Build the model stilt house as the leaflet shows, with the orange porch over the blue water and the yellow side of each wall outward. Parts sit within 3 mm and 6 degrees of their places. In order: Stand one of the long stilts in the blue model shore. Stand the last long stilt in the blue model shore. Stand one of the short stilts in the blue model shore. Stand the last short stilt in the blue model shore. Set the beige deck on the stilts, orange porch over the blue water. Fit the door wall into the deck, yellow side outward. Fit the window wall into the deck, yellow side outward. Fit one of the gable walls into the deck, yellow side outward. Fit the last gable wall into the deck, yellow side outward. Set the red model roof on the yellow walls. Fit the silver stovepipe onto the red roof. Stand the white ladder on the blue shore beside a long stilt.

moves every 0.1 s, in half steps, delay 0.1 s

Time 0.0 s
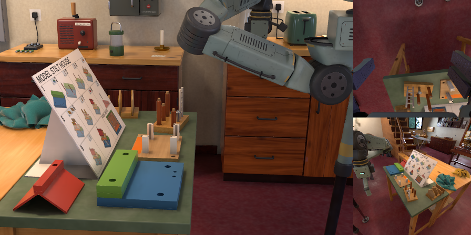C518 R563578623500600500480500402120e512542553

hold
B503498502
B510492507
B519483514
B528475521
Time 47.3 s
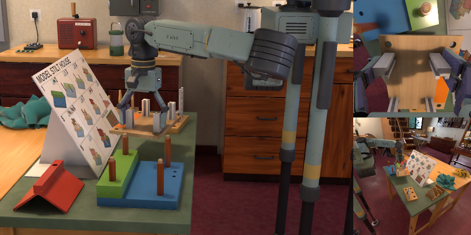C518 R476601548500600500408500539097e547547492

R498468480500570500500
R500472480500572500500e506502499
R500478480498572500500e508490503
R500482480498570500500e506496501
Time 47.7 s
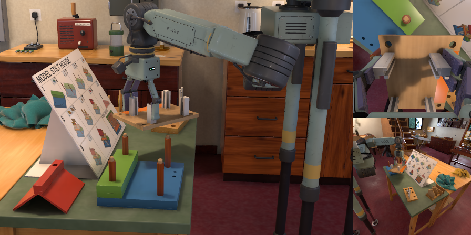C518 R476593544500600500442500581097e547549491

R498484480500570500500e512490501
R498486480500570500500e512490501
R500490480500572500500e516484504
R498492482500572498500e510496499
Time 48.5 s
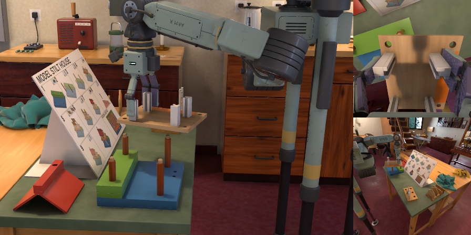C518 R475588535500600500544501590097e552546492

R498502480500570500500e508502499
R500504482500570500500e510502499
R500506480498572500500e508498501
R500508480498570498500e506502499
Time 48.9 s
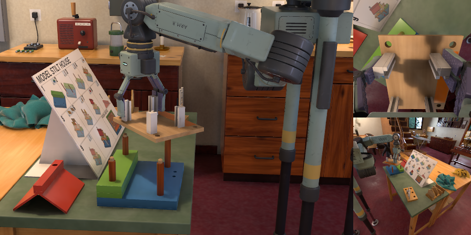C518 R475589531499600500584501554097e555547491

R498512480500570498500e510498499
R498516482500564500500e512504497
R499522488500548500500
R501528494498530500500
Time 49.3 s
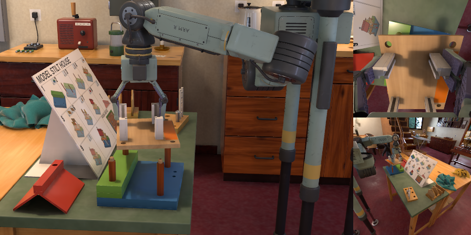C518 R475592527499600500600501505097e557548491

R500520496498514500500
hold
R502498500500500500500
hold
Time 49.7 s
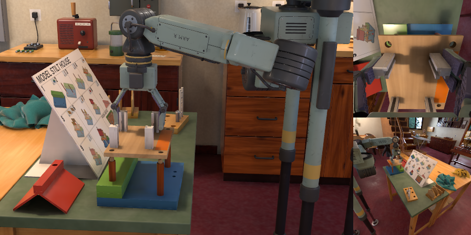C518 R475596526500600500600500492097e557551490

hold
hold
R498504498498502500500
R498508498
R498508498
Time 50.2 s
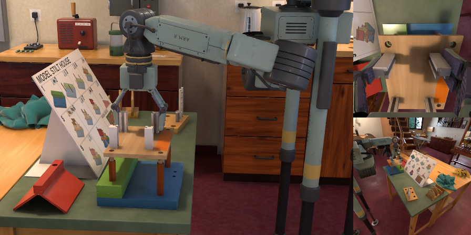C518 R475596526500600500600500491097e557552490

R500508500
R500508500
R500508500
R500508500
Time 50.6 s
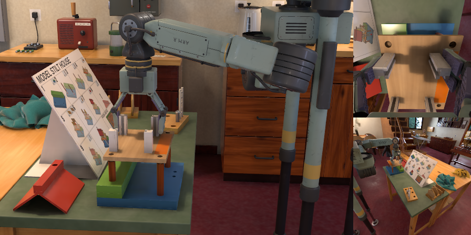C518 R475598525500600500600500491097e557553490

R500508500
hold
hold
R500502500500500500516
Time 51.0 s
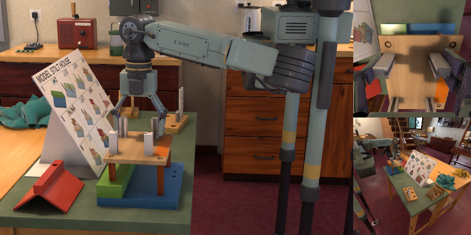C518 R475600526500600500600500491097e557553490

hold
hold
hold
hold
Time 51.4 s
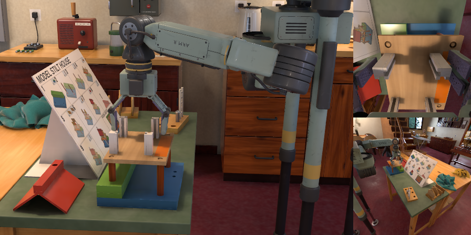C518 R475600526499600500600500491114e557553490

hold
R500496500
R500474500
R500448502
R494428517
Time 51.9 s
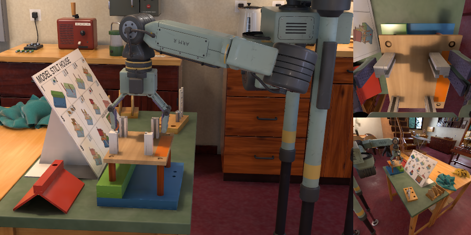C518 R475598525500600500600500491114e557552490

R486422537
R479440564500498500500
R473460588500496500487
R469476601
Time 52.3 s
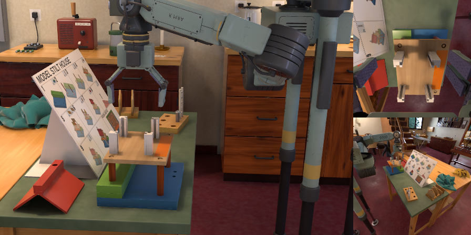C518 R472583533499600500600501491114e550544493

R471484605500498500474
R475490604e432462537
R475494604502498500472e430470539
R474496608502498500500e412496537
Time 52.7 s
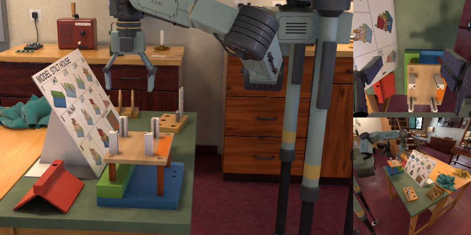C518 R466579555499600499600500493095e535535500

R475498606502496500476e411504541
R475500602e413508547
R477502604500498500481e410512553
R475504604500498500500e417502560
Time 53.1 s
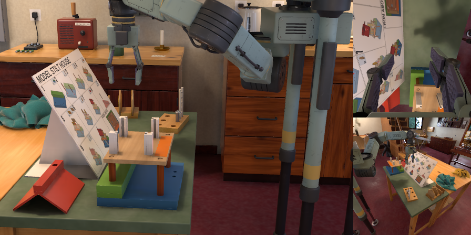C518 R461578578500600500600500495062e516534509

R472508608502498500477
R471508603502498502500e428504571
R471508603502498502480e425518577
R467512601502496502500e431516581
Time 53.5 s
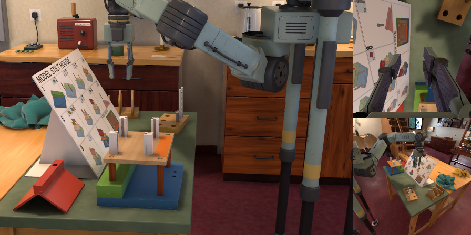C518 R455579601500600499600500497036e498534524

R463514601
R461516598500498500500
R458518596500498500500
R452522593502498502500
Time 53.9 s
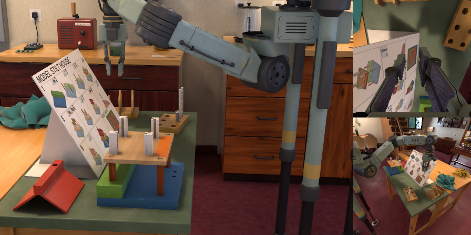C518 R447582623501600499600499499024e485537543

R448526589502498502500
R447530587502498502500
R443536584502498502500
R442544574500498502500
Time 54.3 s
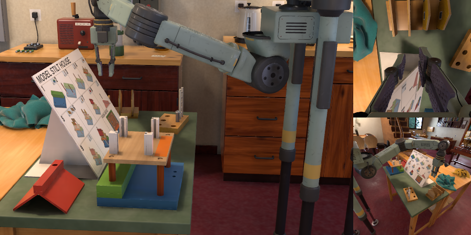C518 R437588644501600499600499501024e477540565

R445552565500498502500
R459552542
R476546522
R487528507502498504500
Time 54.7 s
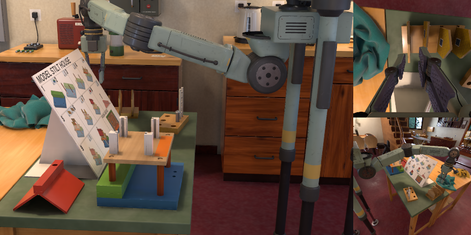C518 R427598658501600499600499502024e474547582

hold
hold
hold
hold
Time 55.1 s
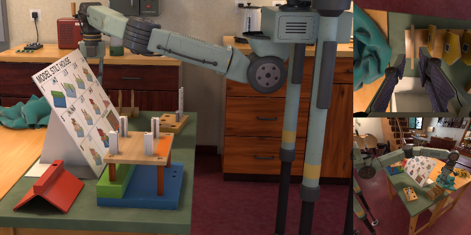C518 R425601659500600499600500503024e473549583

R500522500
R500542500
R500552500
R500548500
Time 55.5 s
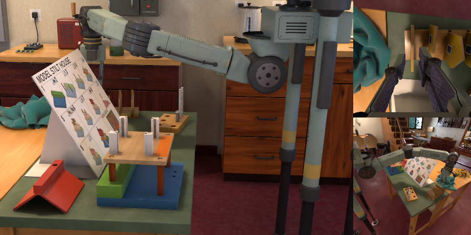C518 R425606659500600499600500503024e473551582

R500546500
R500546498502500498491
R500536498
R500524498500500500500
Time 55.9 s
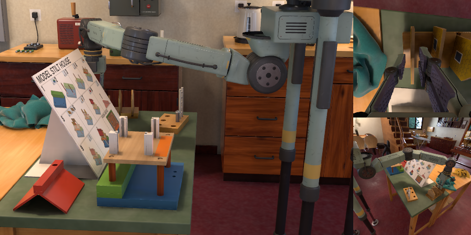C518 R425616659500600500600500503024e471556581

R500512500
R500504502
hold
R500500500500500500485
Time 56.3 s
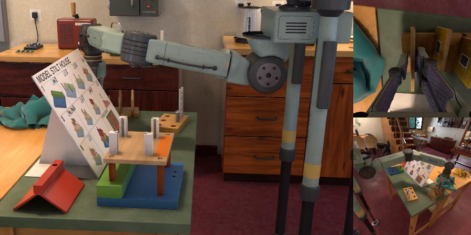C518 R425620658500600500600500503015e471558581

hold
hold
hold
hold
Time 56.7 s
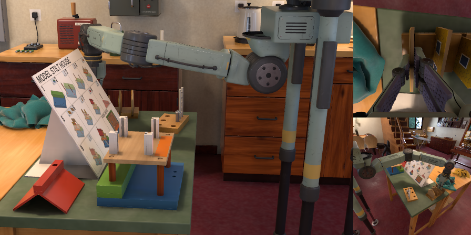C518 R425620658500600500600500503006e471558581

hold
hold
hold
hold
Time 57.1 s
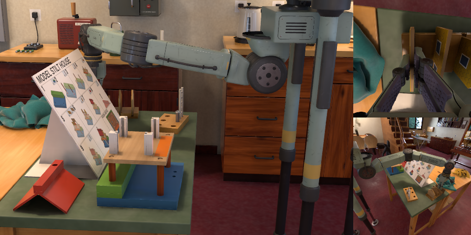C518 R425620658500600500600500503005e471558581

hold
R500472500
R502442498500498500500
R514418485500490500500
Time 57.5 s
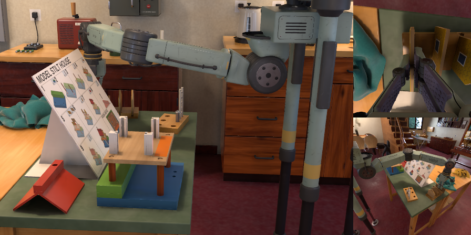C518 R425616658500600500600500503005e471557581

R525410471500480500500
R537416452500470500500
R549426437500458500500
R554442425500452498500
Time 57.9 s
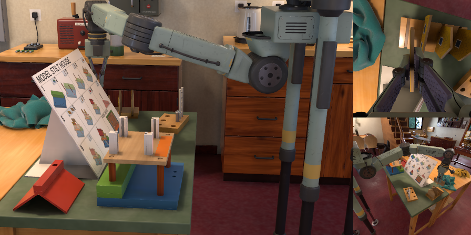C518 R431597651499600500598501521005e474546573

R555450417498448498500
R554456409498444496500e532478409
R552462409498442496500e534492409
R549468403500440498500e542488406
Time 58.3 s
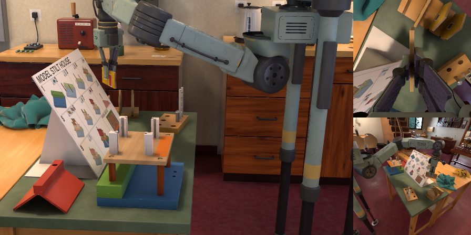C518 R443587633499600500582501557005e480538554

R547472400498440498500e542500408
R545476398498440498500e548502411
R541480396498440498500
R539480394500438498500
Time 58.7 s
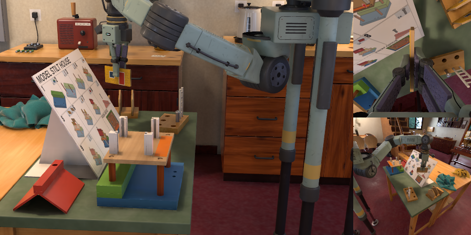C518 R453581611499600500550501587005e490537534

R535482397500438498500
R534486393498438498500
R532486393498440498500
R530488391500438498500
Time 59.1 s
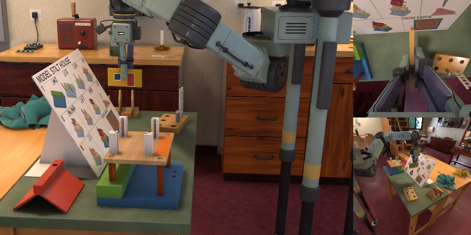C518 R461577589499600499506501600005e508533516

R530490393500438498500
R527492394498440498500
R528494392498440500500e587504461
R528496392498440500500e573530457
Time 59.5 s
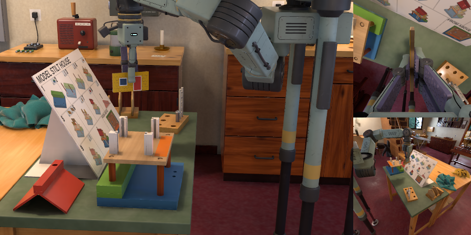C518 R467575565500600499462500592005e528531505

R528496388500438500500e574532462
R528498390500438498500e579514474
R530500393498440498500
R532502393498440500500
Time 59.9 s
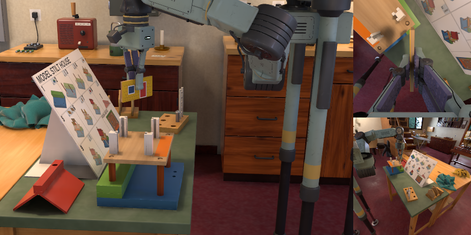C518 R473575542500600500424500565005e546536497

R532504393498440500500
R533508395498440498500
R532512403498444498500
R524520428500458500500
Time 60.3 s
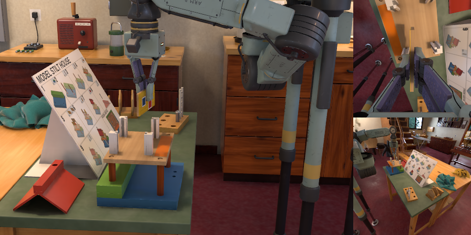C518 R480576519501600500403501526005e563536495

R514524459500476500500
R508518481498488500500
hold
R500500500
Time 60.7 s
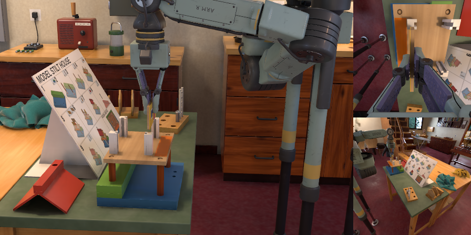C518 R483580511501600500400501509005e570537495

hold
hold
R500502500
R502506502
R502510502
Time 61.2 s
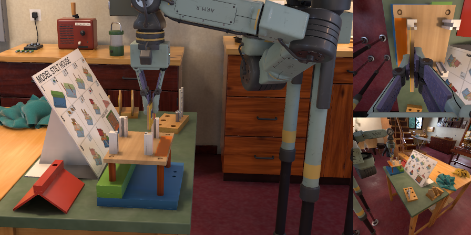C518 R483580511501600500400501509005e570537495

R500510502
R500510500
R500510500
hold
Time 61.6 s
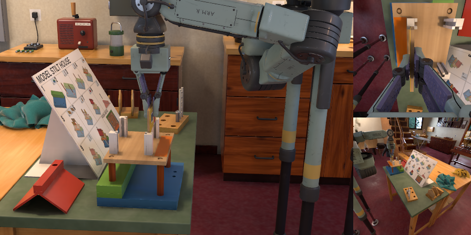C518 R484582511501600500400501509005e570538495

R500502500
hold
hold
R500516500
R500532500
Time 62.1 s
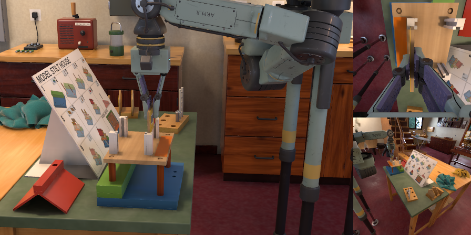C518 R483583511501600500400501509005e570538495

R500540500
R500542500
R500532500
R500520500
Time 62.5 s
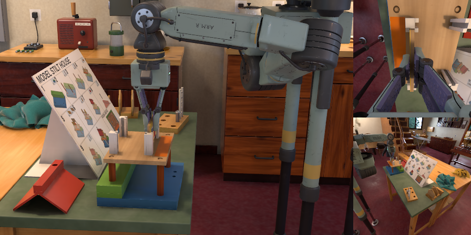C518 R484592511501600500400501509005e571541494

R500512500e500512496
R500506500
R500502500
hold
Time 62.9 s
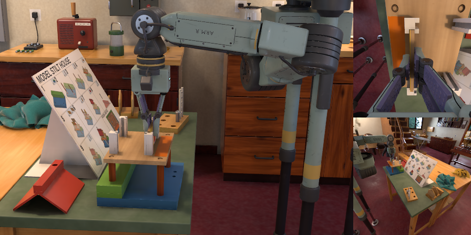C518 R484594511501600500400501509005e571544493

hold
R500502500500500500512
hold
hold
hold
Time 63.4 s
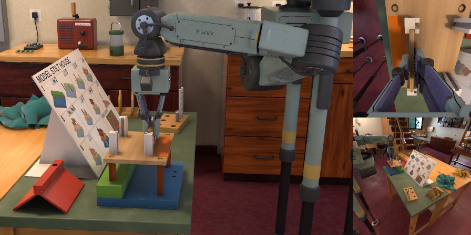C518 R484594511501600500400501509010e571544493

hold
hold
R500484500
R500458500
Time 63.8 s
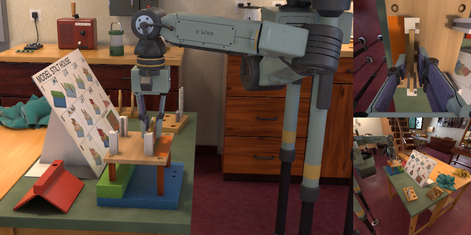C518 R484594511501600500400501509018e571544493

R494444517500512500506
R485448551500530500500
R473460582500546500500
R468476597500556500500
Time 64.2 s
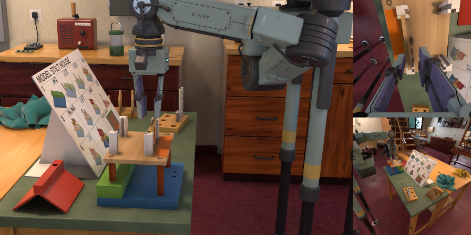C518 R481583518501600500403501524024e568539494

R467488605500562500500
R467494603500562500500
R466498607502562500500
R466500609502562500500e404506514
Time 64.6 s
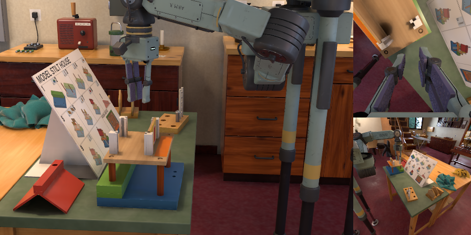C518 R474580541501600499424501565024e552537495

R467502605502562500500e403508520
R467502603502562500500e403506528
R466504607502562500500
R466506607500562500500
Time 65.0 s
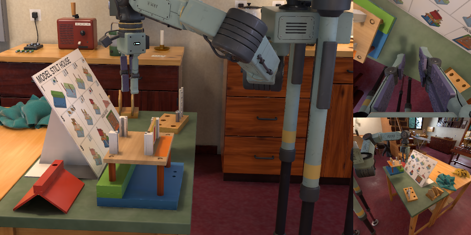C518 R467581564501600499462501592024e531538500

R465508603500560502500
R464508607502562502500
R467508605502562500500
R466510607502562500500
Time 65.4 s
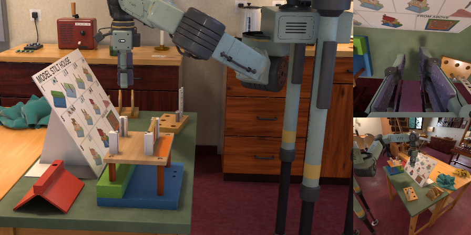C518 R459582587500600499507501600024e510538511

R467512605502560500500
R467512603502560502500
R465514603502560502500
R465516605502562500500
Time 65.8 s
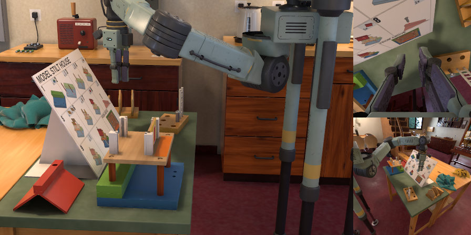C518 R452585610500600499551501586024e492541528

R467518603502562500500
R465520605502562502500
R465522601502560502500e458528596
R467526601502558502500
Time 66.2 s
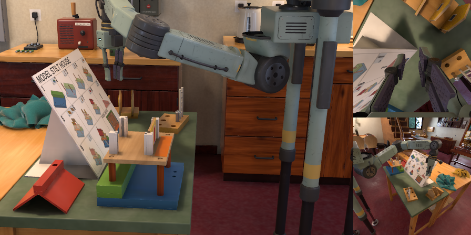C518 R445589633500600499584500554024e479545549

R467532599502558500500
R468538597500558502500
R472542575500546502500
R481544550502530502500
